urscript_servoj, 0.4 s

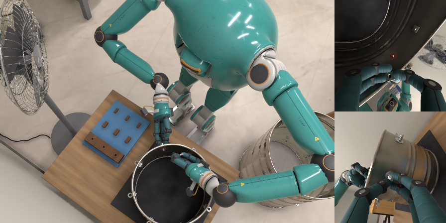R joints 63 33 -75 123 153 48 51, 413 145 137, 60 79 -13, 25 -34 -91, 0, tips 0 -4 144, 12 8 147, -12 3 145. L joints 65 96 -59 112 -28 53 -55, 415 216 175, -3 -83 -56, 54 -49 69, 6, tips 0 14 130, 12 -5 130, -12 -14 130. Torso joints 421. Base. Camera 644 344 1253, -27 -24 -93, -74 68 4
servoj([1.1037, 0.5744, -1.3055, 2.1451, 2.6640, 0.8321, 0.8960]) # right
rq_move(255) # right
set_thumb([0.000, -0.004, 0.144]) # right
set_index([0.012, 0.008, 0.147]) # right
set_middle([-0.012, 0.003, 0.145]) # right
servoj([1.1403, 1.6798, -1.0216, 1.9478, -0.4903, 0.9304, -0.9612]) # left
rq_move(243) # left
set_thumb([0.000, 0.014, 0.130]) # left
set_index([0.012, -0.005, 0.130]) # left
set_middle([-0.012, -0.014, 0.130]) # left
set_torso([0.421])
set_base([0.000, 0.000, 0.0000])

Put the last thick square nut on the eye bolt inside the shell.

servoj([1.1739, 0.5716, -1.4424, 2.1061, 2.4422, 0.9203, 0.6412]) # right
set_thumb([0.000, 0.006, 0.139]) # right
set_index([0.012, -0.005, 0.142]) # right
set_middle([-0.012, -0.002, 0.143]) # right
servoj([1.1515, 1.5983, -1.0367, 1.9085, -0.5494, 0.9097, -0.9549]) # left
rq_move(249) # left
set_thumb([0.000, 0.012, 0.129]) # left
set_index([0.012, -0.006, 0.130]) # left
set_middle([-0.012, -0.011, 0.129]) # left
set_base([0.000, 0.000, 0.0001])
